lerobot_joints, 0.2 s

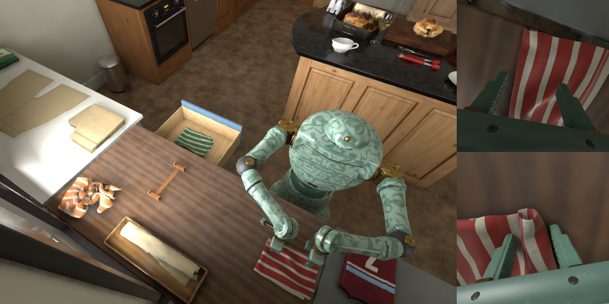R joints 118 17 -100 82 -114 100 118, 603 -61 817, 4 0 -100, -100 -9 -4, 46. L joints 112 21 -79 86 -136 127 115, 593 82 879, 4 0 -100, 100 9 4, 66. Torso joints 136. Base. Camera 964 -117 1920, -51 -28 -81, -50 87 2
{"right_j1.pos": 118.2, "right_j2.pos": 17.1, "right_j3.pos": -99.9, "right_j4.pos": 82.4, "right_j5.pos": -113.6, "right_j6.pos": 99.9, "right_j7.pos": 118.5, "right_grip.pos": 42, "left_j1.pos": 111.6, "left_j2.pos": 20.7, "left_j3.pos": -78.7, "left_j4.pos": 86.1, "left_j5.pos": -136.1, "left_j6.pos": 126.6, "left_j7.pos": 115.3, "left_grip.pos": 60, "t1.pos": 136.5, "forward.pos": 0.0, "left.pos": 0.0, "turn_left.pos": 0.0}

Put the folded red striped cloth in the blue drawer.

{"right_j1.pos": 118.2, "right_j2.pos": 16.7, "right_j3.pos": -99.9, "right_j4.pos": 81.7, "right_j5.pos": -113.8, "right_j6.pos": 99.7, "right_j7.pos": 118.3, "right_grip.pos": 37, "left_j1.pos": 111.6, "left_j2.pos": 20.7, "left_j3.pos": -78.7, "left_j4.pos": 86.1, "left_j5.pos": -136.1, "left_j6.pos": 126.6, "left_j7.pos": 115.3, "left_grip.pos": 60, "t1.pos": 136.5, "forward.pos": 0.2, "left.pos": 0.0, "turn_left.pos": 0.0}
